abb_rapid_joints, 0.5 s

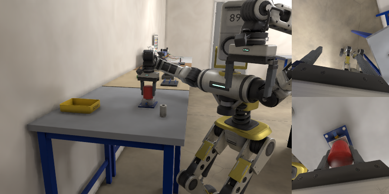R joints 132 76 -108 124 -68 104 -166, 318 -308 67, 0 0 -100, 58 -81 0, 55. L joints -19 138 38 82 134 -104 22, 401 323 229, 0 0 -100, 0 -100 0, 110. Torso joints 230. Base. Camera 970 675 365, -52 -81 -26, -84 54 0
T_ROB_R: MoveAbsJ [132.2,75.7,-107.7,123.9,-68.5,103.7,-166.3], vmax, fine, tool0;
T_ROB_R: g_MoveTo 54.7;
T_ROB_L: MoveAbsJ [-18.7,138.2,38.0,81.7,134.4,-103.7,21.6], vmax, fine, tool0;
T_ROB_L: g_MoveTo 110.0;
Set_torso [229.6];
Set_base [0.0,0.0,0.0];

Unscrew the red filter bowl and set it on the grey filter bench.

T_ROB_R: MoveAbsJ [131.8,75.8,-107.4,123.5,-68.5,103.7,-147.1], vmax, fine, tool0;
T_ROB_R: g_MoveTo 89.3;
T_ROB_L: MoveAbsJ [-18.7,138.1,38.0,81.8,134.3,-103.6,21.7], vmax, fine, tool0;
Set_base [0.0,0.1,0.0];
